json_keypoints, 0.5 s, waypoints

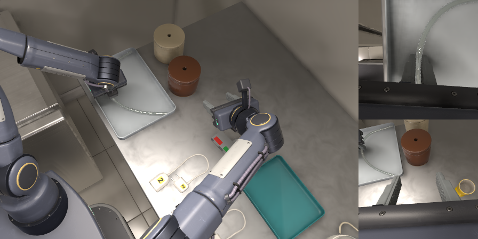R 622 78 209, 12 75 -64, 99 -16 0, 60. L 406 373 24, 2 33 -94, 100 -6 0, 8. Camera 272 -195 948, 28 34 -90, 84 -54 6
{"right": {"points": [607.4, -12.9, 286.7, 582.7, 84.2, 209.5, 661.7, 71.2, 209.3]}, "left": {"points": [403.6, 333.3, 137.2, 420.5, 371.9, 24.0, 392.1, 373.6, 23.9]}}

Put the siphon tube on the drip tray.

{"right": {"points": [606.6, -14.3, 287.7, 581.9, 82.8, 210.5, 660.8, 69.8, 210.4]}, "left": {"points": [401.3, 333.7, 130.9, 413.8, 372.2, 17.5, 393.9, 373.3, 17.4]}}
